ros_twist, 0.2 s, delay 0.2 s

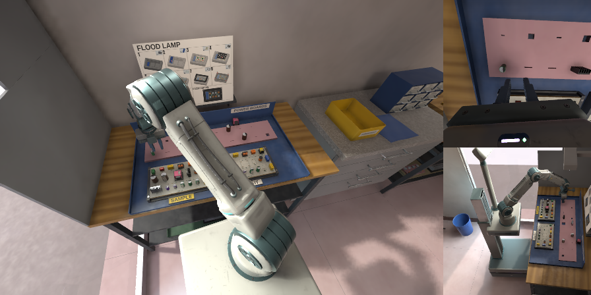R 584 254 887, -1 -1 -100, 4 -100 1, 26. Base. Head -18 51. Camera -4 128 1530, 60 -19 -78, -31 -95 0

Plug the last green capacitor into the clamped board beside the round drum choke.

twist: {linear: {x: 0.012, y: 0.015, z: -0.039}, angular: {x: 0.01, y: 0.01, z: -0.07}}
gripper: {position: 0.026}
cmd_vel: {linear: {x: 0.000, y: 0.000}, angular: {z: 0.00}}
head: {pan: 0.00, tilt: 0.00}
